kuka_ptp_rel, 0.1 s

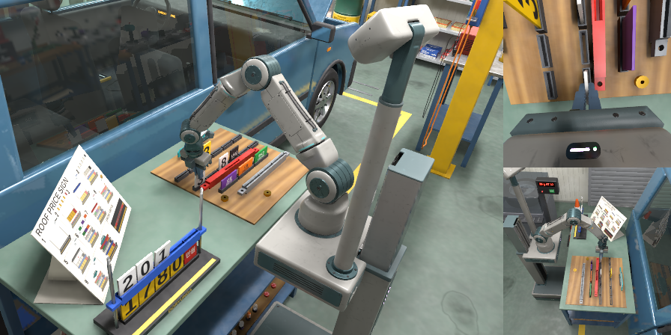R joints 8 45 13 102 -38 40 -58, 576 -39 910, 0 -24 -97, -100 1 0, 5. Torso joints 599. Base. Camera -256 1067 1905, 40 -72 -56, -84 -53 9

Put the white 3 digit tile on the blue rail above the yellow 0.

PTP_REL {A1 0.34, A2 -1.24, A3 0.62, A4 0.00, A5 0.69, A6 1.23, A7 -0.72}
GRIP(0.0)
